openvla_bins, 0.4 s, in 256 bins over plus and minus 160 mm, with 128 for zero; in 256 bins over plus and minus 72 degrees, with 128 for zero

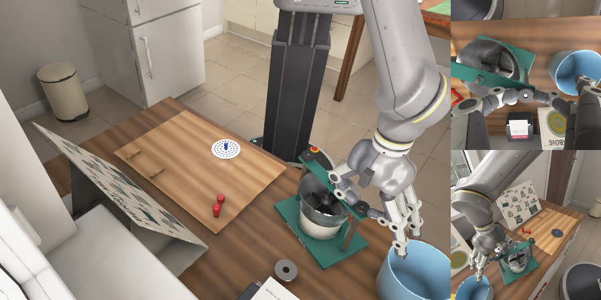R 281 122 666, 1 74 67, 68 49 -55, 24, tips 0 -25 157, 30 101 174, 0 22 159, -30 101 174. Base. Camera 1461, -1 -74 -68

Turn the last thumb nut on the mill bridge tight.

128 128 128 128 189 184 15 128 128 128 128 128 128 128 128 128 128 128 128 128 128 128
